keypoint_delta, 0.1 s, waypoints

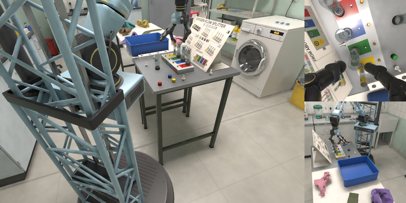R 170 323 1140, 0 100 0, -100 0 9, 37, tips 0 -31 176, 30 125 157, 0 29 178, -30 125 157. Base. Camera 1290, -3 60 80, 100 5 0

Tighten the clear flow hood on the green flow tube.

R501503500488501532511501469t500500500i500499500m500500500r500499501 B500500500
